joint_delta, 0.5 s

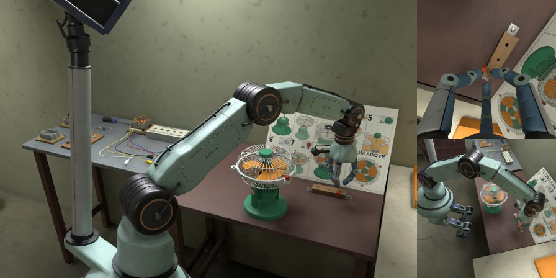R joints 21 44 58 5 67 -32, 584 -228 70, -1 0 -100, 99 17 0, 22, tips 0 -19 147, 17 9 146, -17 9 146. Torso joints 130. Base. Camera -505 -633 797, 66 60 -45, 65 -76 -5

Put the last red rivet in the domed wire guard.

R502514532502453493501t500500500i500500500m499500500 B500500500
